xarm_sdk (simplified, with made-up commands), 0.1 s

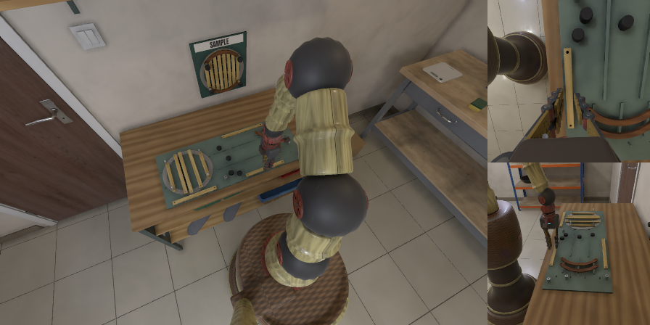R 453 -152 68, 0 0 -100, 100 -3 0, 23. Camera 37 162 938, 46 -21 -86, -41 -91 0
arm.set_servo_cartesian([453.1, -152.4, 68.2, 179.7, -0.1, 88.5])
arm.set_gripper_position(150)

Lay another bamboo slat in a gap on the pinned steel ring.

arm.set_servo_cartesian([454.4, -152.8, 43.4, 179.6, -0.1, 88.5])
